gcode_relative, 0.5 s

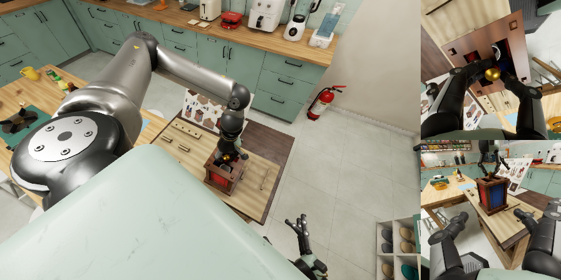R 303 -86 215, 31 94 -14, 95 -31 0, 85, tips 0 -52 145, 23 100 131, 0 50 147, -23 100 131. L 408 225 229, 0 0 -100, -97 25 0, 25, tips 0 25 145, 23 -8 147, 0 -18 147, -23 -103 129. Base. Head 42 55. Camera 107 47 855, 42 38 -82, 67 -74 0

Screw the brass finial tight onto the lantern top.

T1 G91 G1 X0.0 Y0.0 Z0.0 A0.0 B0.0 C0.0 S85.2
T2 G91 G1 X3.5 Y-6.2 Z0.5 A0.2 B-0.2 C-59.6 S7.2
T2 M100 (thumb) 0.0 -9.1 -3.4
T2 M100 (index) 0.0 5.5 -2.6
T2 M100 (middle) 0.0 7.5 -3.4
T2 M100 (ring) 0.0 9.6 7.7
